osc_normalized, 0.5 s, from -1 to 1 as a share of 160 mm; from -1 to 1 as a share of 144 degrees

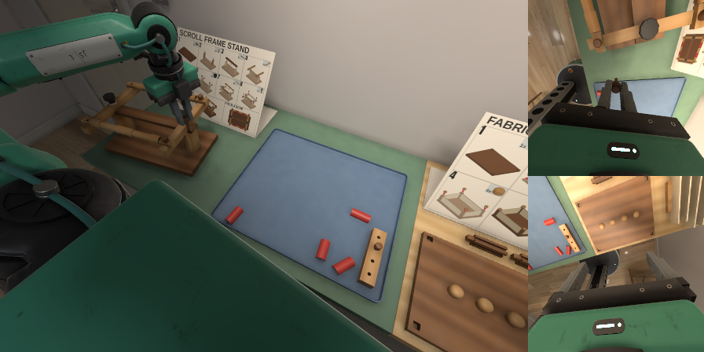R 462 -319 388, 0 0 -100, 0 -100 0, 110. L 385 501 250, 0 -1 -100, 100 -10 0, 16. Base. Head 37 53. Camera 113 45 649, 48 36 -80, 60 -80 0

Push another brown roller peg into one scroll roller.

[0.000, 0.002, 0.000, 0.000, 0.000, 0.000, -1.00, -0.226, 0.724, 0.026, 0.000, 0.001, -0.004, 1.00, 0.000, 0.000, 0.000, 0.000, 0.000]
